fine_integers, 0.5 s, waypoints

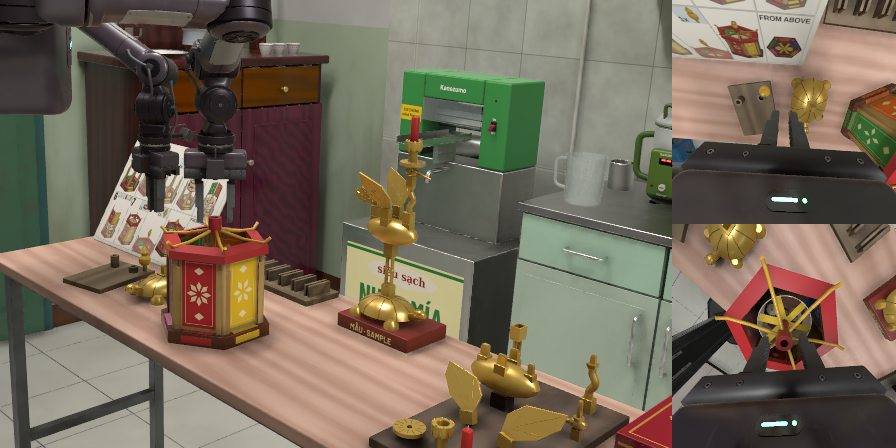R 385 94 983, 0 0 -100, 99 -17 0, 42. L 306 378 932, 0 0 -100, 47 -88 0, 14. Base. Camera 129 -1418 1392, 30 92 -26, 95 -30 4
38479,9376,98267,24019,20240,-71,4154,30601,37832,93241,-30457,-7686,-17,1371,0,0,0

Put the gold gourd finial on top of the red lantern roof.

39126,3183,103039,24019,20229,-78,4154,28699,41379,86958,-31236,-3494,69,4371,1,0,1
